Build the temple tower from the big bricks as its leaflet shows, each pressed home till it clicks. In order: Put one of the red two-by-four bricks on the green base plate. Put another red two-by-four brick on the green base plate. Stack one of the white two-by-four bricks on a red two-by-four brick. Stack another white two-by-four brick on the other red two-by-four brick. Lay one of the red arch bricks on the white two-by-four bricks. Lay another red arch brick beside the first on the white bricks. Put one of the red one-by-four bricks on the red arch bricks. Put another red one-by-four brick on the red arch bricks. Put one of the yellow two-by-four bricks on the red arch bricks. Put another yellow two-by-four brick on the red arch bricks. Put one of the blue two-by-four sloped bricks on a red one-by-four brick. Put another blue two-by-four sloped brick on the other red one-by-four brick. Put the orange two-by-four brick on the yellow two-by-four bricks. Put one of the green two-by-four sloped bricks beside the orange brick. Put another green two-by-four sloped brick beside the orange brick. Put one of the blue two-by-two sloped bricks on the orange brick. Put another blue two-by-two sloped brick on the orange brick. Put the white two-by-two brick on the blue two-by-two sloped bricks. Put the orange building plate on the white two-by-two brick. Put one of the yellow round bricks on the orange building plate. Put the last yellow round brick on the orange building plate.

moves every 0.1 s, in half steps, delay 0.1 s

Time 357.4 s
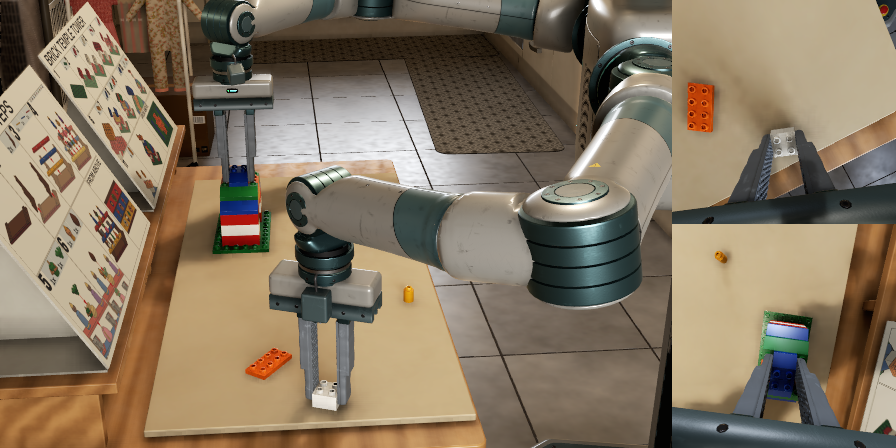C524 R458649625500600500400500496030e517581687 L497674499500600500595500470031e556593440

R505498502500500500513 L488444547500496500500
L480442582500494500500e430478537
R504496500 L470444614500492500500e400470559
R503484501 L465448635500490500500e381472576
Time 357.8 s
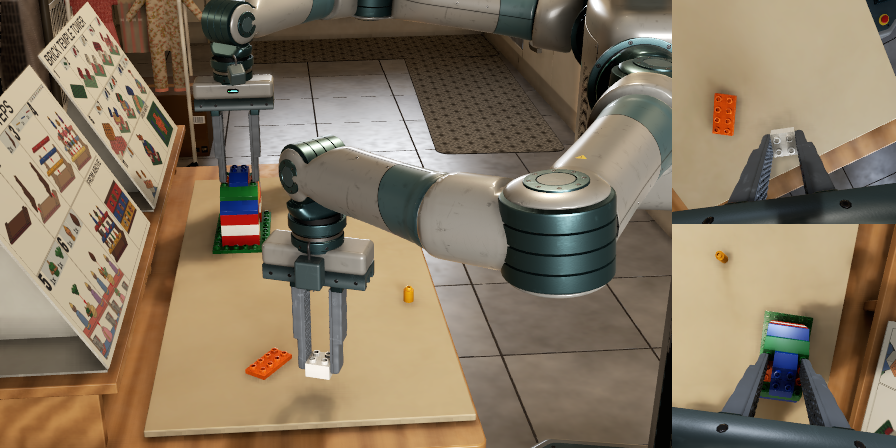C524 R458649625500600500400500496043e517581688 L494666507500600501596500472031e551591442

R503472501 L460452645500490500500e375474589
R507458506 L458452650500490500500e378472597
R516454515 L459456652500490500500e382472606
R538462539 L459456654501490502500e388470617
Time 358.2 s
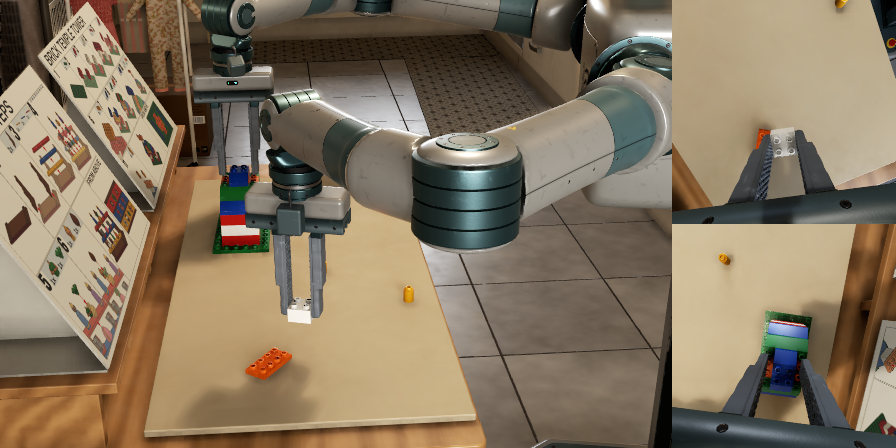C524 R459644626500600500400500496043e518578688 L486658533500600500598500478031e528585459

R560472563 L459458654501488502500
R582488587e546490605 L459458654501488502500
R599500604e559496623 L459458654501488502500
R608516611e567506627 L459460654500490500500
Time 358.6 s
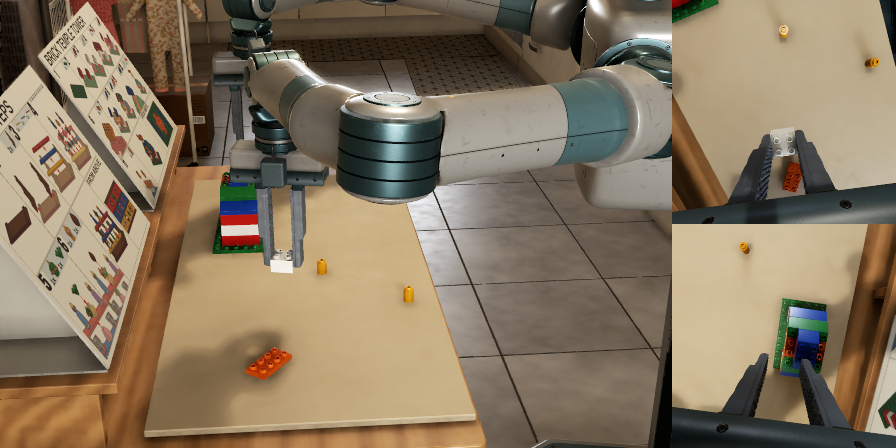C524 R467641635499600500400499496043e522576698 L480652554500600500599500484031e515582474

R611530614e576518628 L459462654501490502500
R614542615e582526623 L459462652501490502500
R614550617501500497500 L459464652503488501500
R613554614 L459466652503488501500
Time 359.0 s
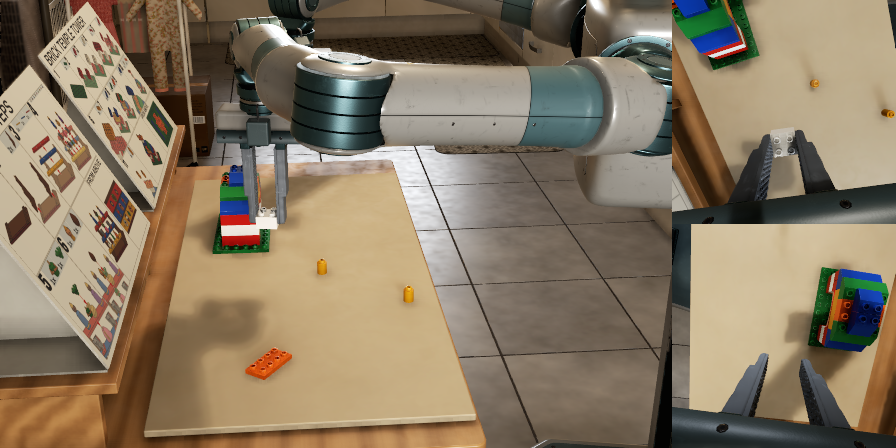C524 R484646653499600500400499496043e534577719 L473646578500600500599500490031e503577496

R606556608 L459468652501488502500
R589556590 L459472652501490502500
R571554570 L458476650501490502500
R546548543 L458484646501490502500
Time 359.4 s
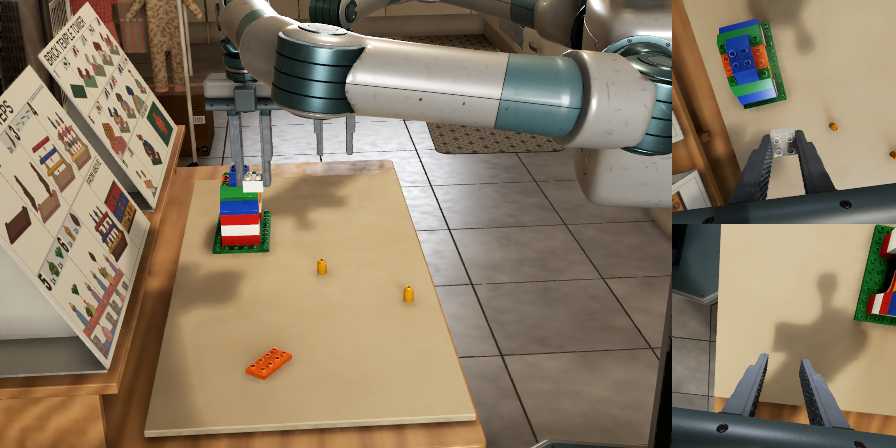C524 R501656671499600500400499496043e552585740 L465641606501600500600499497031e496574526

R525540521 L460492639501490502500
R511526507 L467498617501492504500
L473502589501494504500
L484506553
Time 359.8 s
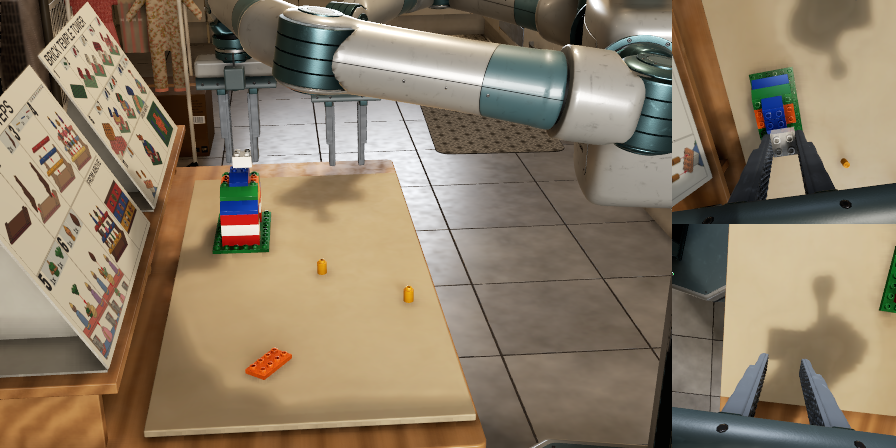C524 R504662674500600500400500496043e555587742 L460640625501600500600499501031e495574545

L493506526503498501500
hold
L500502500
hold
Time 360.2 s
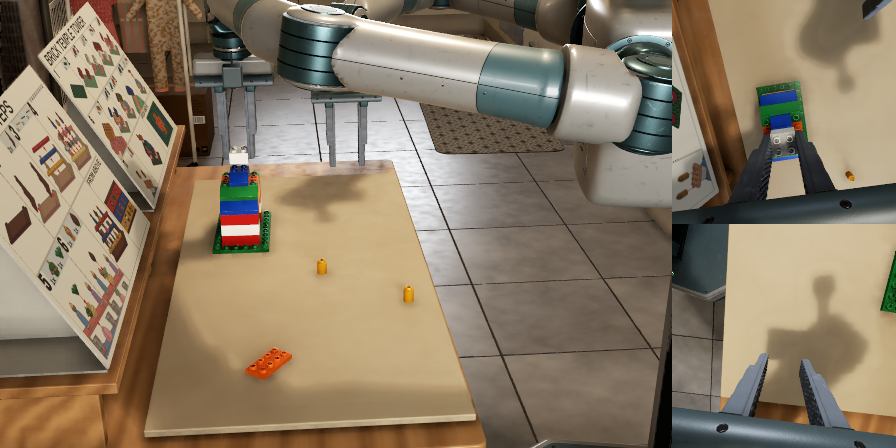C524 R504662674500600500400500496043e555588742 L458641630500600501600500503031e496576553

hold
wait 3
R500498496 L502498495
L504498492
R500498494
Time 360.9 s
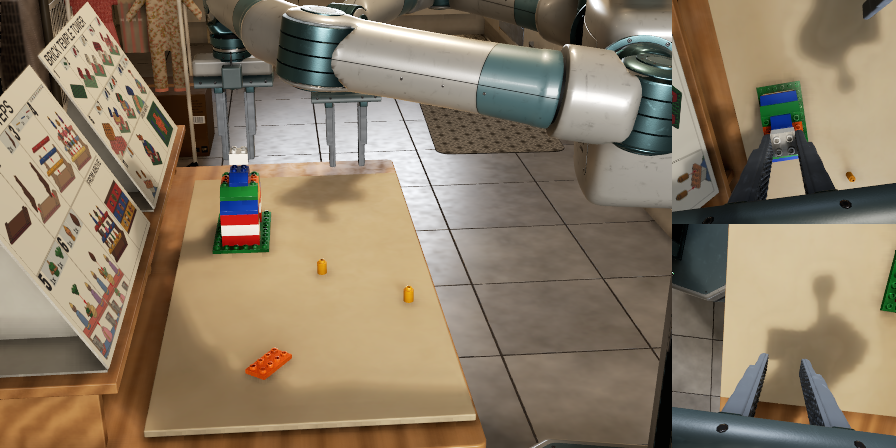C524 R504662674500600500400500496043e555588742 L458642630500600501600500503031e496576553

hold
hold
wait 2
L499504498500498500500
L499512498
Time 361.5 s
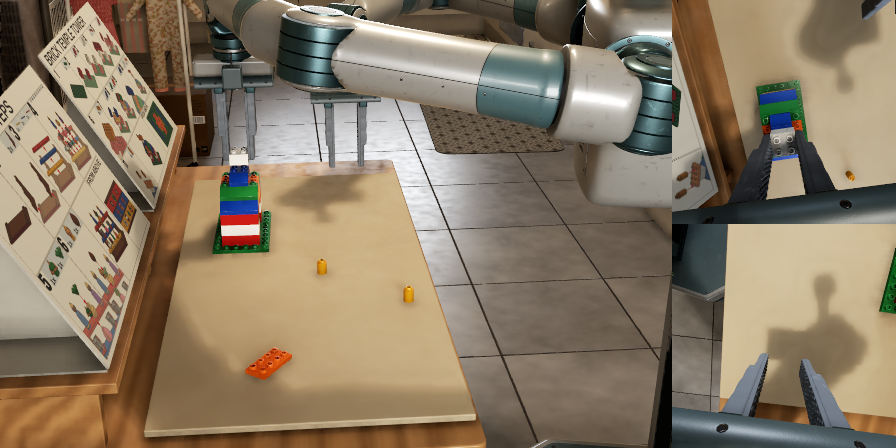C524 R504662674500600500400500496043e555588742 L458642629500600501600500503031e496576552

L499514496
L500512496501498502500
L503506497
L506502498
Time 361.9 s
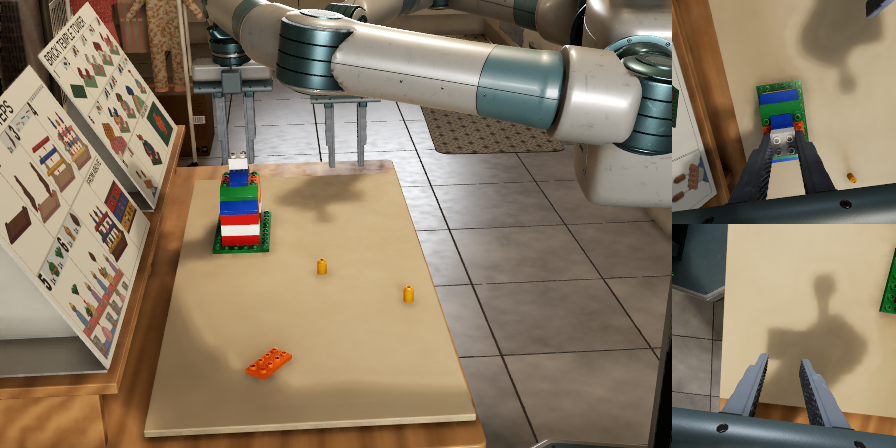C524 R504662674500600500400500496043e554588742 L458644629500600501600500504031e496577552

L504500500
L501500502
L500500500
R502498499 L499502498
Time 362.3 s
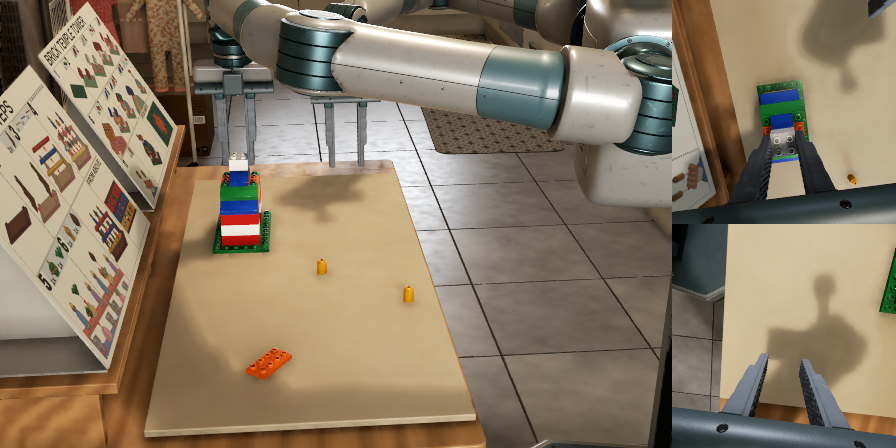C524 R504662674500600500400500496043e554588742 L458644629499600500600501504031e496577552

L501510497500500500500
L501518497
L502520499
L502522499
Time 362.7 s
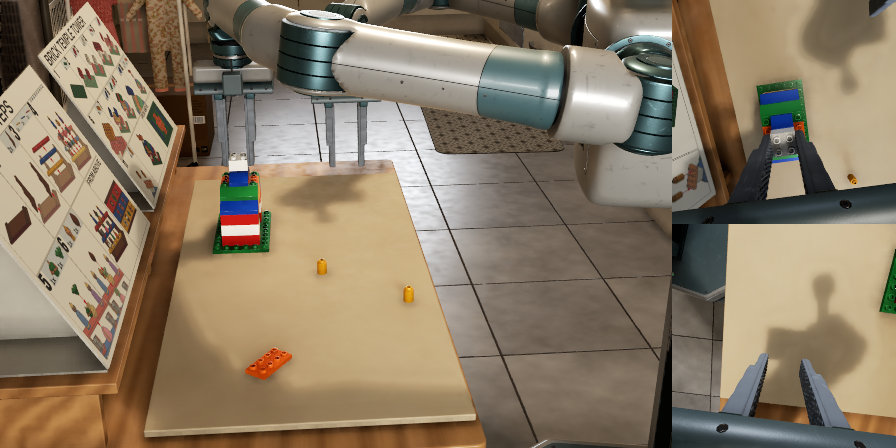C524 R504662674500600500400500496043e555588742 L458645629499600500600501504031e496578552

hold
hold
L502508499
L503500497
hold
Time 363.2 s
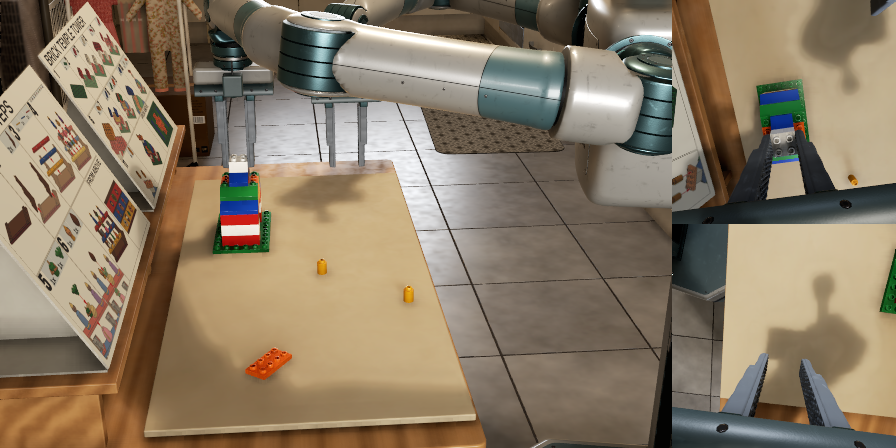C524 R504662674500600500400500496043e555588742 L458645629499600500600501504031e496578552

L503498497500500500513
hold
hold
hold
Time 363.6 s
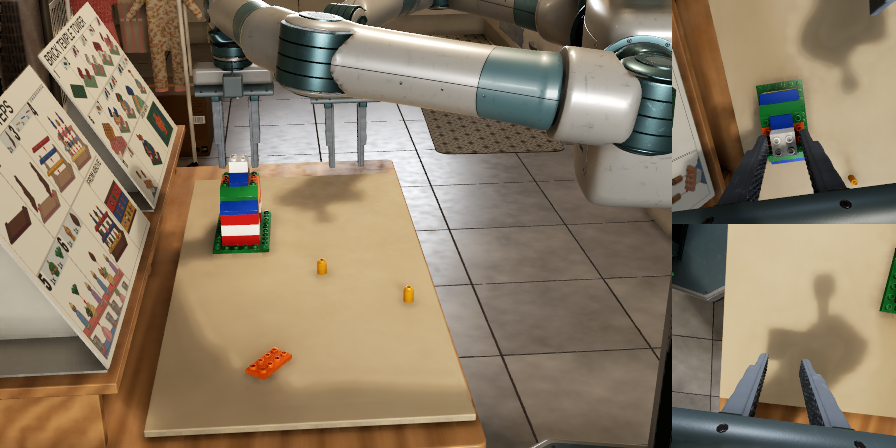C524 R504662674500600500400500496043e555588742 L458645629499600500600501504044e496578552

L501492497
L501470497
L502448495
L506444476500504500500
L512456451500508500500
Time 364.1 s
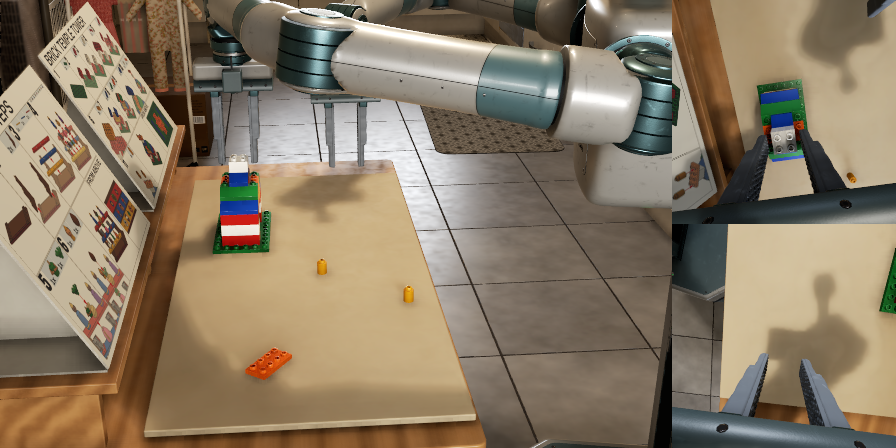C524 R504662674500600500400500496043e555588742 L458642629499600500600501504044e496576552

L517478415500514500500
L520494383500518500500
L525510361500522500500
L528522351499524498500e507514352
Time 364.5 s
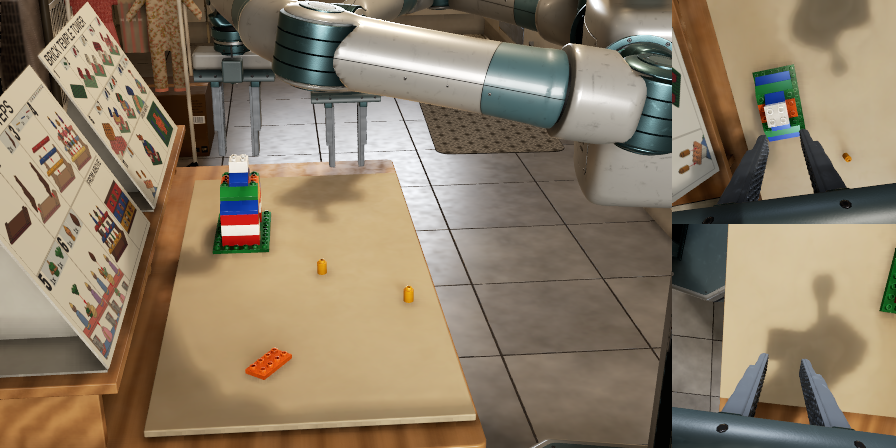C524 R504662674500600500400500496043e555588742 L460637616499600500600501497044e495573534

L530532346499524498500e515516351
Re497494497 L530538346499524498500
L529542344499524498500
L529546344499526498500
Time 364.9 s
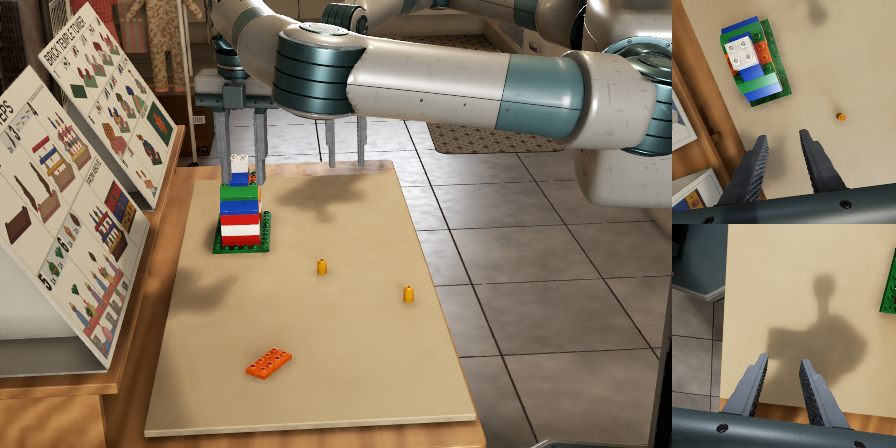C524 R504662674500600500400500496043e555588742 L464641595499600500599501485044e497574516

L529548344499526498500
L530550346499526498500
L530552346499524498500
L530550346499524498500
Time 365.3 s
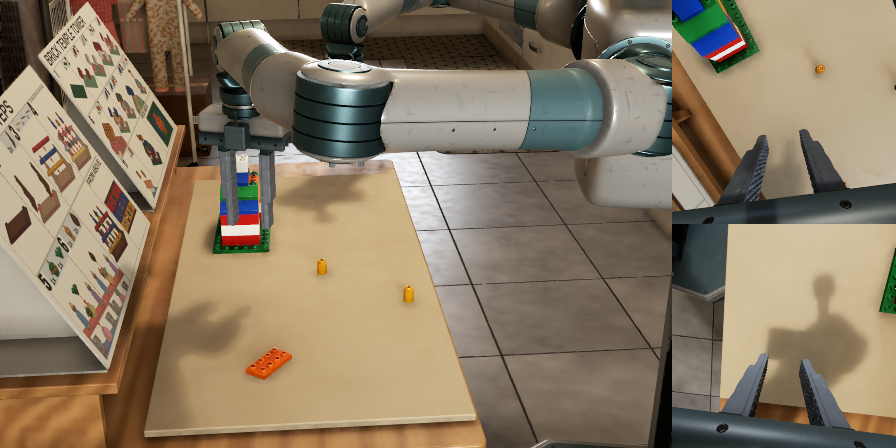C524 R504662674500600500400500496043e555587742 L468649570499600500596501471044e504580493

L530550346499524498500e573532381
L530550346498524501500e579524387
L529548348498524501500
L527548355498524501500
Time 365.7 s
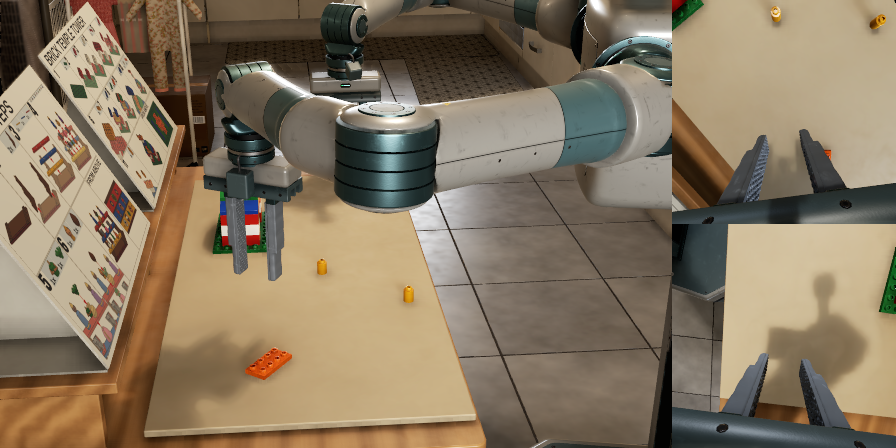C524 R504662674500600500400500496043e555587742 L472657546500600501591501458044e516585472

L525544378499520498500
L518542406499516498500
L512536440
L508530469
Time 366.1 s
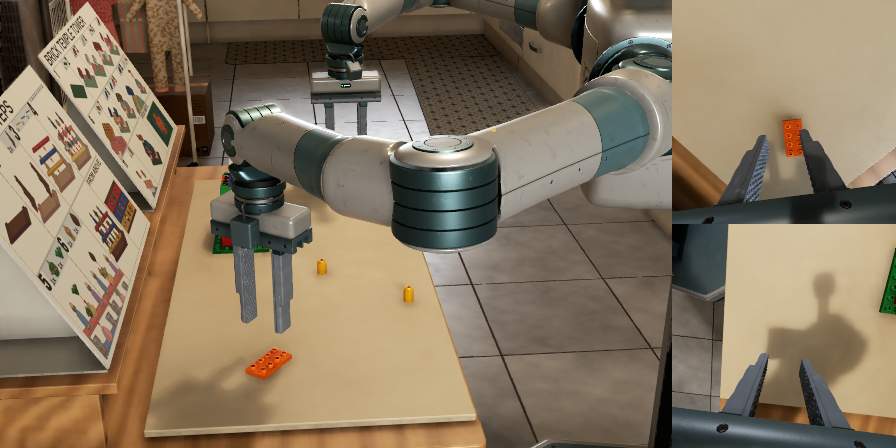C524 R504662673500600500400500496043e555587742 L476665525500600501585500448044e529589458

L504520488
hold
hold
hold
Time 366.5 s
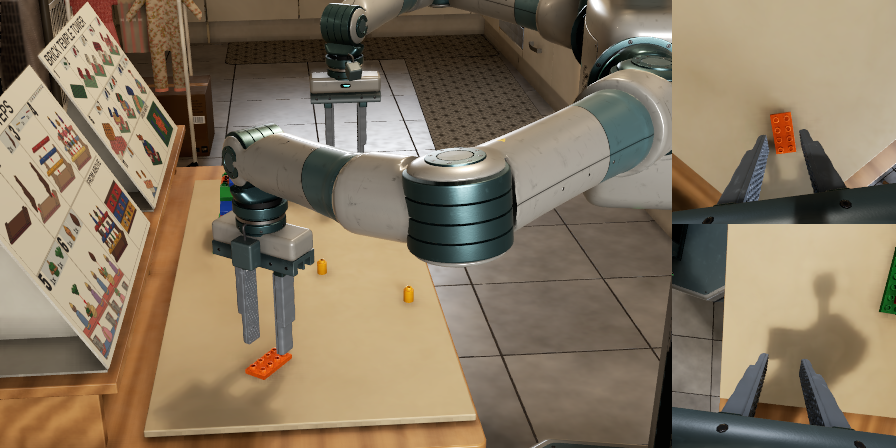C524 R504662674500600500400500496043e555587742 L476669521500600500584500446044e531591456

hold
hold
hold
L502496506
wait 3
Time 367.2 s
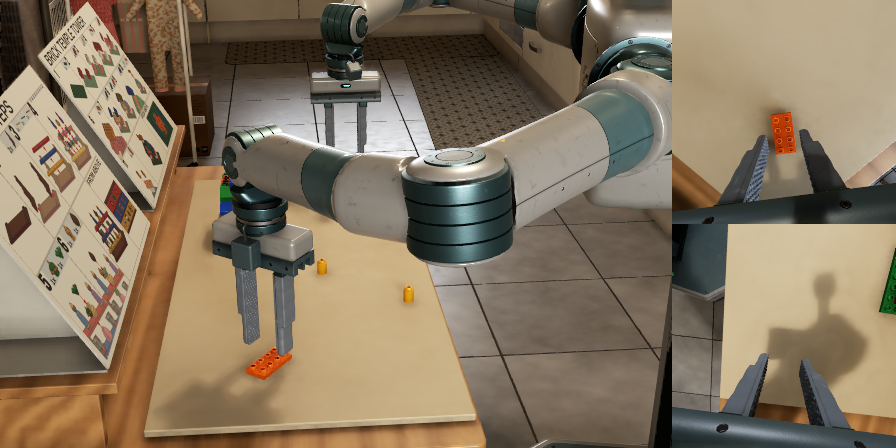C524 R504662674500600500400500496043e555587742 L476669521500600500584500446044e531591456

hold
L502516499
L502532499
L502544499
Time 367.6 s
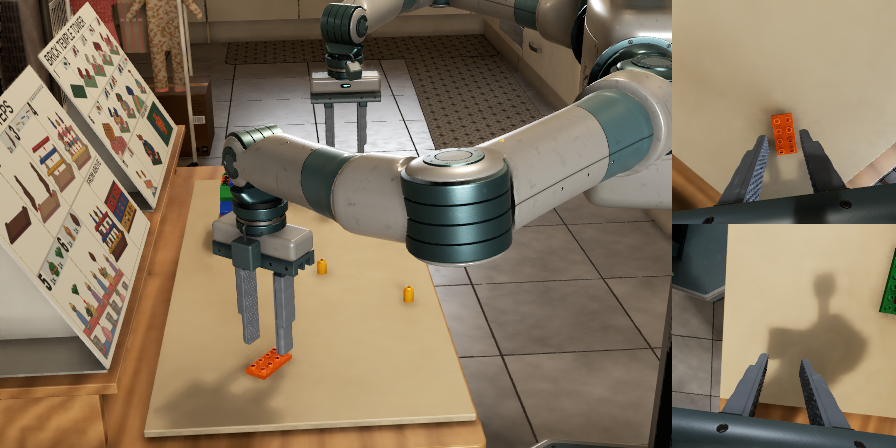C524 R504662674500600500400500496043e555587742 L476670521500600500584500446044e530591456

L502540499
L502526499
L503514501
L503504501
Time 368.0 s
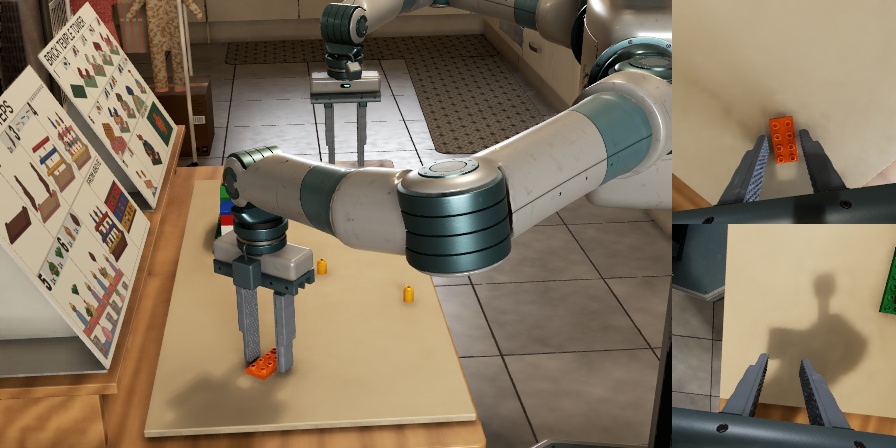C524 R504662674500600500400500496043e555587742 L476676521500600500584500446044e530594457

hold
hold
L503498501501500502472
hold
hold
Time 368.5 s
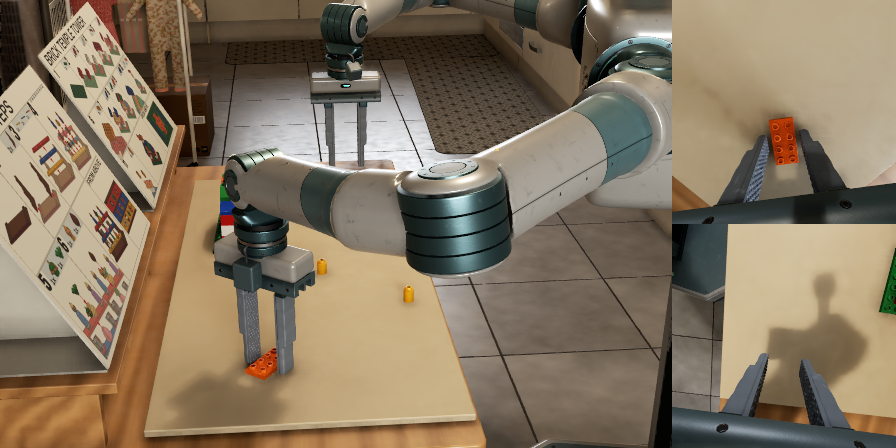C524 R504662674500600500400500496043e555587742 L476677521500600500584500446031e530594457

hold
hold
hold
L500484500
L500470504
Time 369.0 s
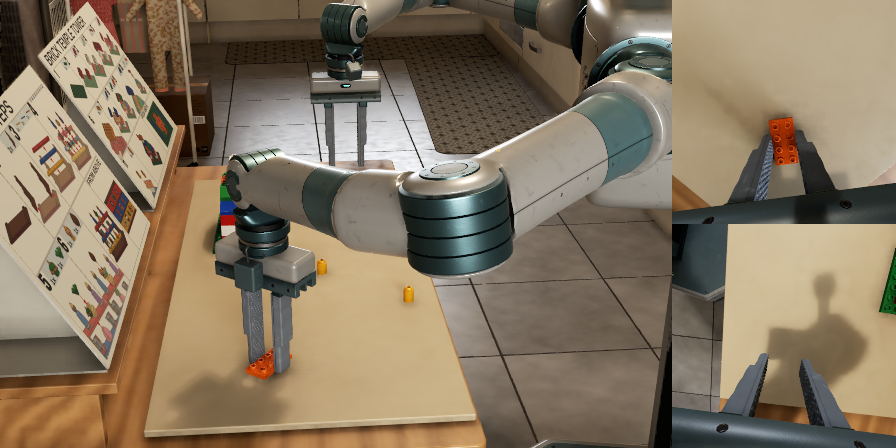C524 R504662674500600500400500496043e555587742 L477677521500600500584501446031e530594456

L498452522500498500500
L496444546500494500500e467474532
L488438583500488500500e444470555
L483436613498482501500e426466577
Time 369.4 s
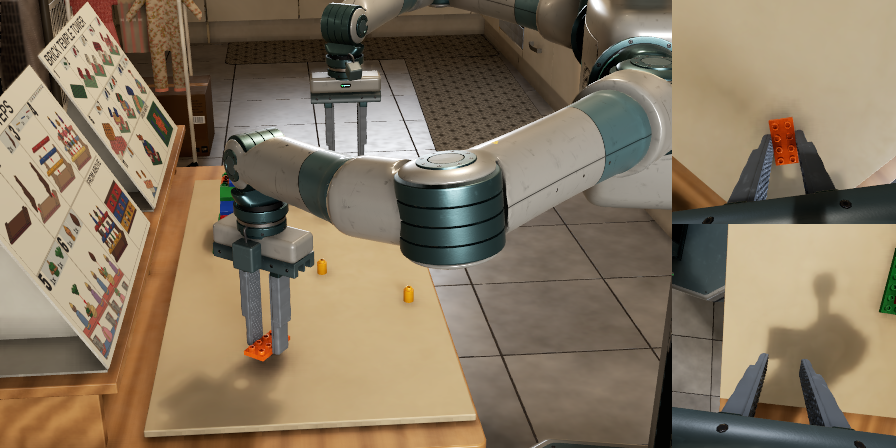C524 R504662673500600500400500496043e555586742 L475668527499600500586501449031e527591460

L479436638500478500500
L477434650500476500500
L478434653500476500500
L478434653500474500500
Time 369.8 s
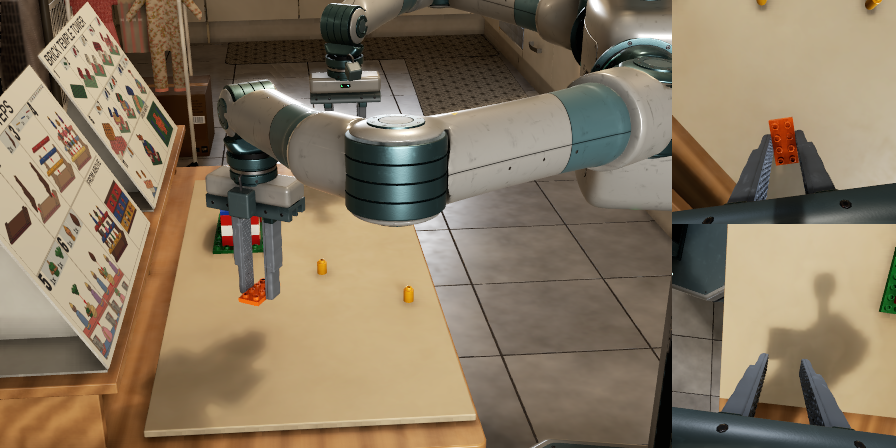C524 R504662674500600500400500496043e555587742 L472660547500600500591500458031e517587471

L478436653500474500500e428460632
L476436654503474501500
L476438654501476502500
L476440654501476502500
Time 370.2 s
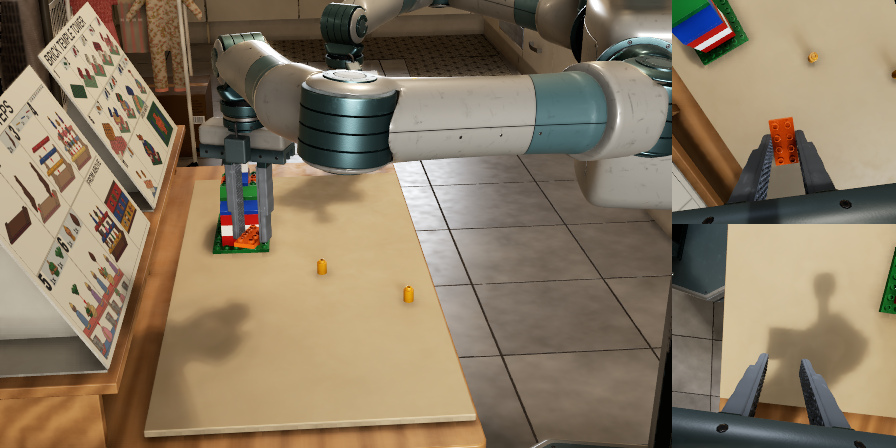C524 R504662674500600500400500496043e555587741 L468650571500600500596500472031e505581491

L476442654501476502500
L476446654503476501500
L478452653503476501500
L478460651501476502500
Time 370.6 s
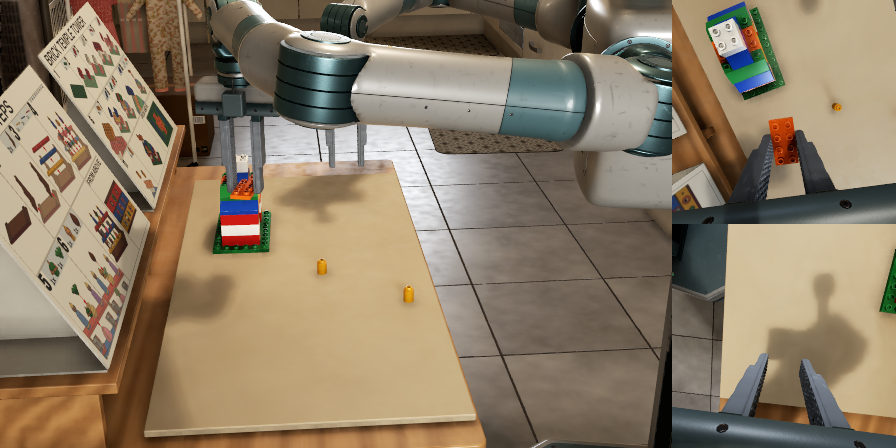C524 R504662674500600500400500496043e555587742 L464641596500600500599500485031e498576514

L477472650501476502500
L479484643501476502500
L483494620501480502500
L488502592501484504500
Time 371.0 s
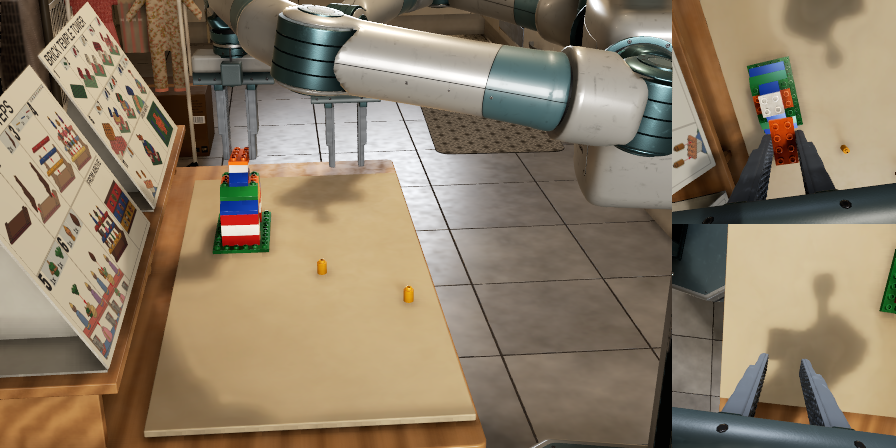C524 R504662674500600500400500496043e555587742 L460637620500600499600500498031e495573540

L491506557
L495508527
hold
hold
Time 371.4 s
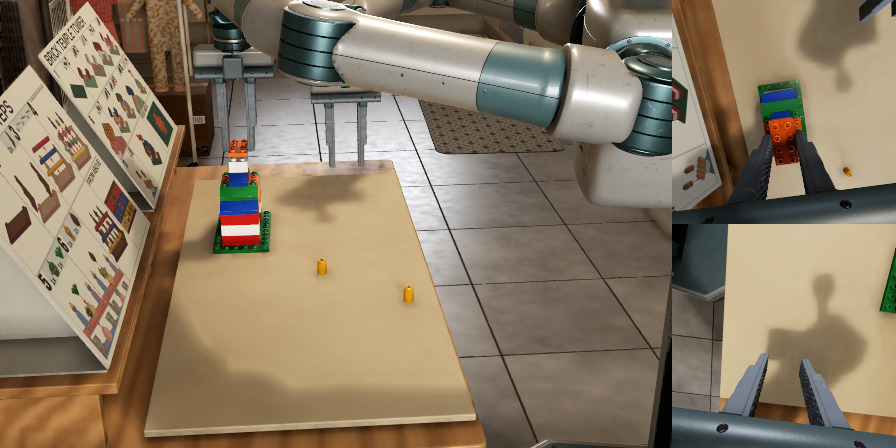C524 R504662674500600500400500496043e555587741 L458638630499600500600501503031e496574553

hold
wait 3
L502498495
hold
L502498495
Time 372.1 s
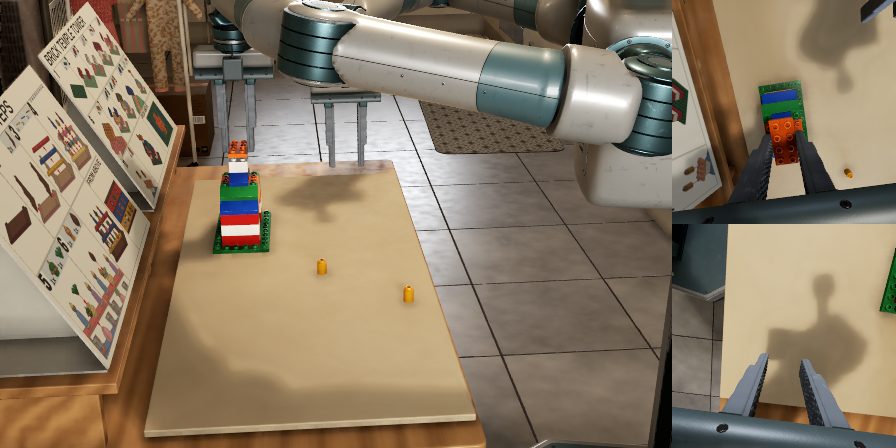C524 R504662674500600500400500496043e555587742 L458638630499600500600501503031e496574553

hold
hold
L500504496499498498500
L498510494
L500514494
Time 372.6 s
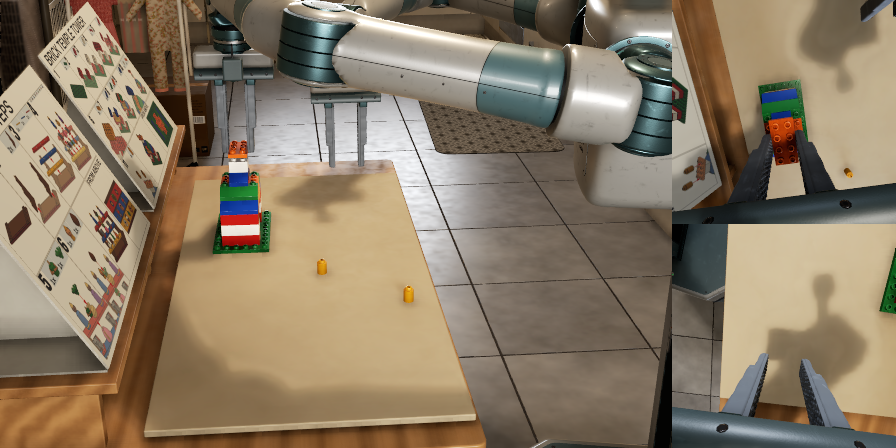C524 R504662674500600500400500496043e555587742 L458638629499600500600501504031e496574553

L502512493
L505506496
L506502500
L503500503
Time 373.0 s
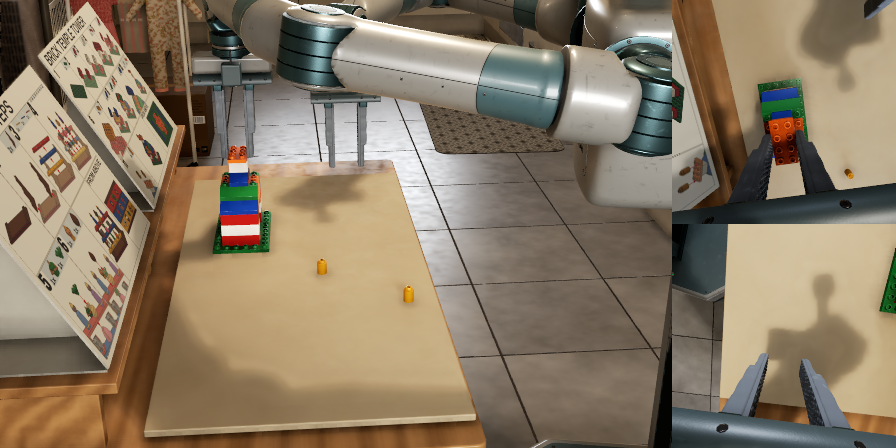C524 R504662674500600500400500496043e555587742 L458640629500600499600500504031e496575552

L501500502
L497502499
L498504494
L500510496
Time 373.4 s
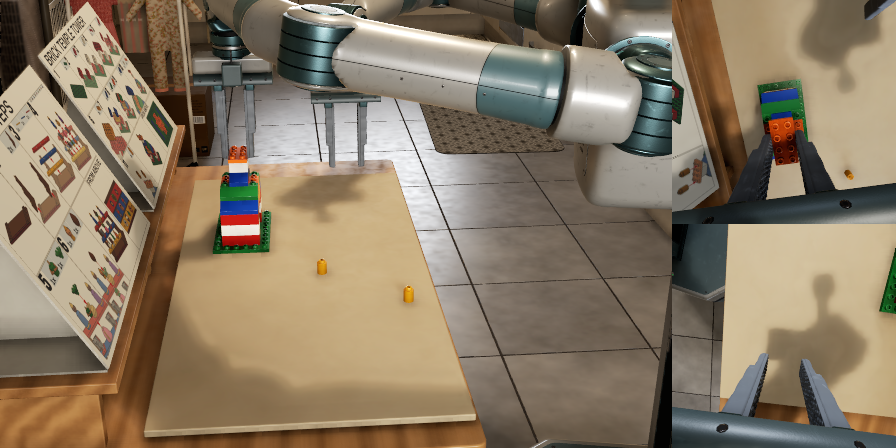C524 R504662674500600500400500496043e555587742 L458641629500600499600500504031e496576553

L503518497
L503520497
L501520497
L501516497
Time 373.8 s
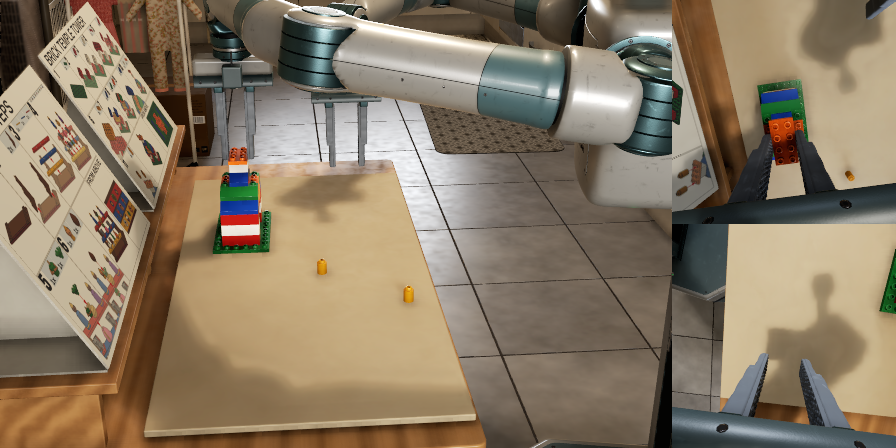C524 R504662674500600500400500496043e555587741 L458641629499600500600501504031e496576553

hold
hold
L500508496
L503500497
L503498497
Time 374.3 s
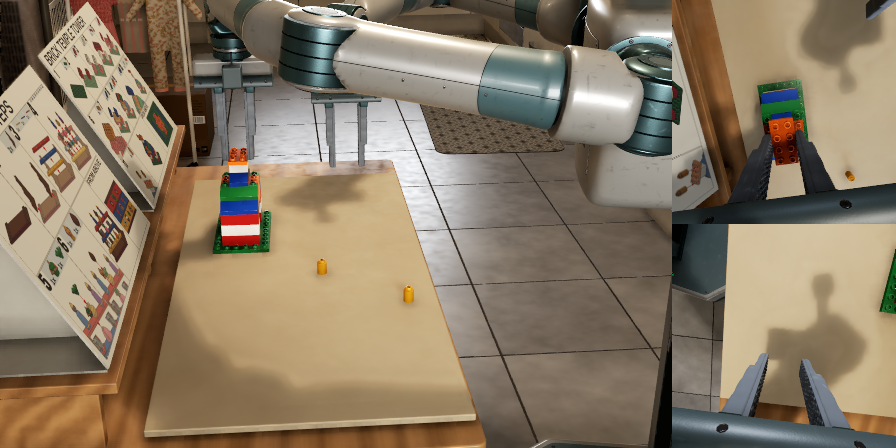C524 R504662674500600500400500496043e554587741 L458641629500600500600500504031e496576553

L503498497500500500513
hold
hold
hold
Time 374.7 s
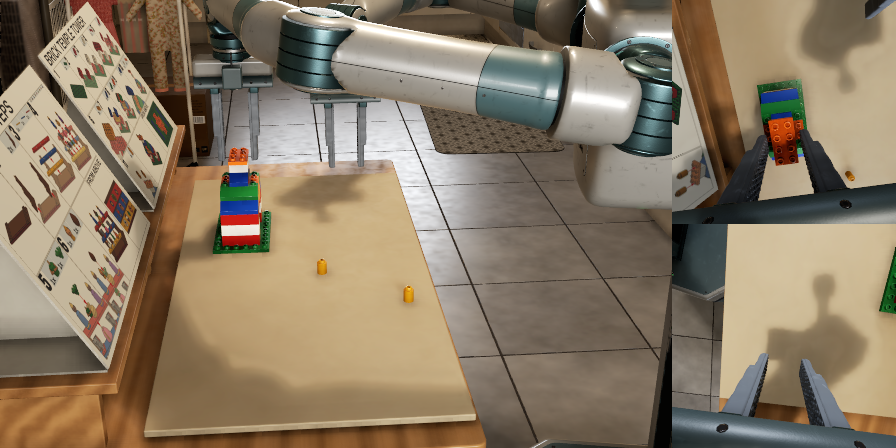C524 R504662674500600500400500496043e555587741 L458642629500600500600500504044e496576553

L501494497
L501480497
L504464494
L513456484
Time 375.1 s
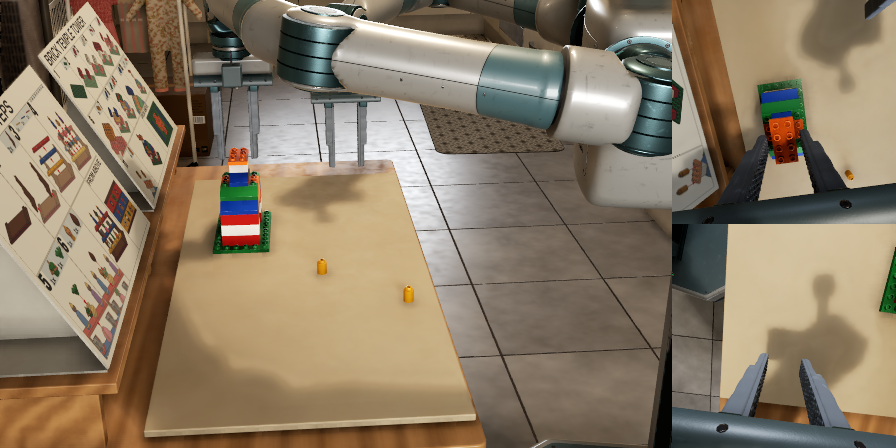C524 R504662674500600500400500496043e555587742 L458640629500600500600500504044e496576553

L526460471500502500484e501476468
L542470452500506500500e499476441
L557482436502508499500
L569496423502508499500
